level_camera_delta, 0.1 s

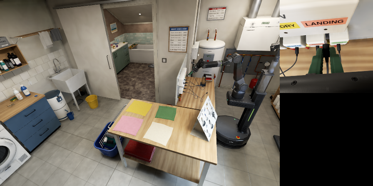R 610 915 1723, -53 82 22, 38 0 92, 13. Base. Camera 1252, -5 56 83, 100 9 0

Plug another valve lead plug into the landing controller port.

R497500501500500500488
